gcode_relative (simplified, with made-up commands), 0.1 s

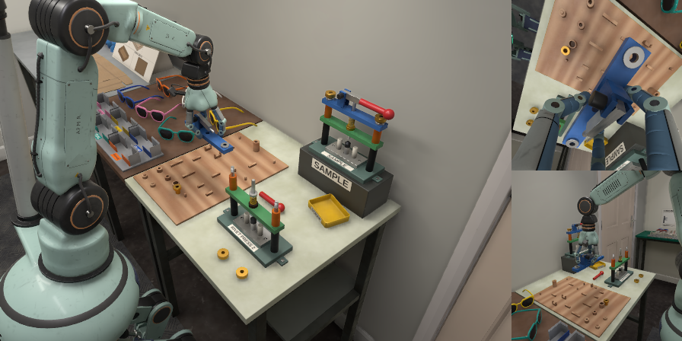R 378 104 192, 4 0 -100, 100 0 4, 55, tips 0 -19 149, 36 25 150, -35 25 150. Base. Camera -127 -754 813, 50 61 -61, 78 -63 0

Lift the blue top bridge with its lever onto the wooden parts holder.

G91 G1 X5.3 Y14.2 Z-15.8 A0.0 B0.0 C0.0 S39.9
